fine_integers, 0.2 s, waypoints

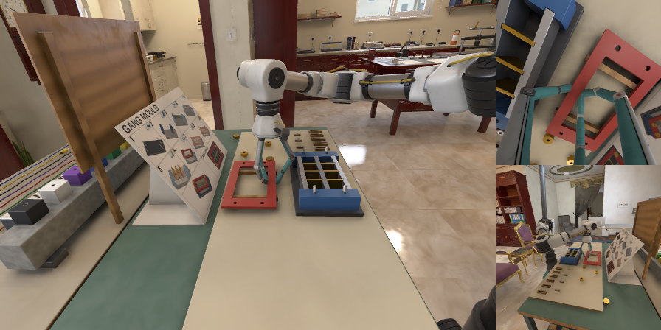R 493 -373 32, 0 1 -100, 98 -21 0, 14, tips 0 -21 198, 3 9 196, -4 9 196. Base. Camera 606 230 417, -8 -88 -47, -99 12 -6
49343,-37289,3200,-24343,-19770,-132,1404,0,-2131,19836,330,865,19579,-435,867,19571,0,0,0

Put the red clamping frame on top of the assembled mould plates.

49329,-37271,3311,-24416,-19825,11,4592,0,2201,17933,-1864,-2569,17681,1942,-2471,17678,4,30,1
